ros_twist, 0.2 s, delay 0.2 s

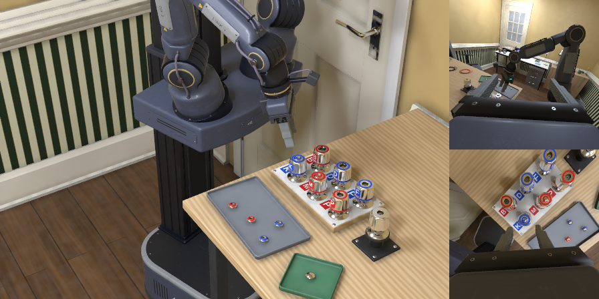R 424 -232 140, 22 14 -96, 54 -84 0, 48. L 308 33 390, 6 -100 -7, -99 -7 13, 110. Camera 1257 -1406 1145, -54 60 -59, 76 65 -2

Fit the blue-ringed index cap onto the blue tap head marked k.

right_twist: {linear: {x: -0.076, y: -0.053, z: 0.087}, angular: {x: 0.26, y: -0.43, z: 0.00}}
right_gripper: {position: 0.080}
left_twist: {linear: {x: -0.002, y: -0.001, z: 0.001}, angular: {x: 0.00, y: 0.00, z: 0.00}}
left_gripper: {position: 0.110}
